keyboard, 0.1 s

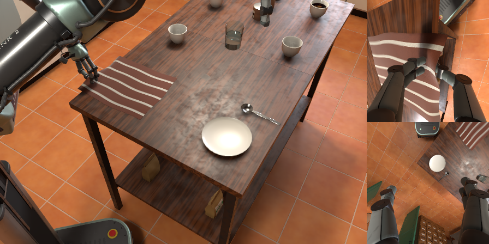R 134 360 638, 0 100 0, -21 0 98, 126, tips 0 -75 146, 12 74 147, -12 74 147. L -384 934 1038, 35 86 -36, -71 50 50, 12, tips 0 16 145, 12 -11 147, -12 -14 147. Camera 951, -1 76 65, 100 1 0

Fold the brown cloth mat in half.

L> a1 f1 w1 x9 thumb 0 -1 0 index 0 2 -1 middle 0 1 0
